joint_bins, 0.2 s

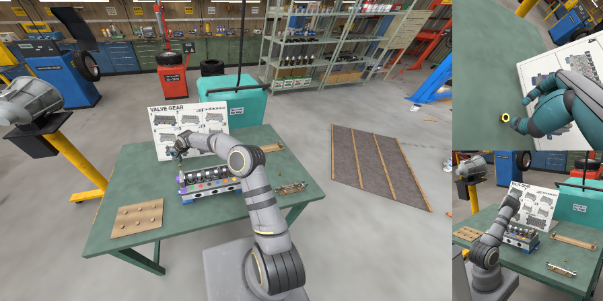R joints 2 53 39 69 -31 32 -4, 608 257 56, 0 0 -100, 77 64 0, 13, tips 13 21 104, 13 58 105, 5 36 62. Torso joints 536. Base. Camera 19 139 652, 69 -18 -70, -24 -97 0

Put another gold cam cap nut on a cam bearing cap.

126 134 123 130 126 119 129 43 128 128 128 128 128 128 128 128 128 128 128 128 128
